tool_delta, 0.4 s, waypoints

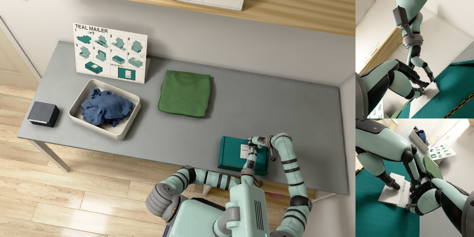R 468 1407 518, 0 100 1, -85 -1 53, 16, tips 14 26 104, 18 53 105, 3 55 105. L 449 1386 483, 16 62 77, -13 79 -60, 22, tips 11 -20 104, 18 -54 105, 3 -54 105. Base. Camera 1496, 5 90 43, 100 -5 0

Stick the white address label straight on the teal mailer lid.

R499499508501500500506t496497500i500505501m501501501 L500513514500500500495t502495500i500500500m500500500 B500500500
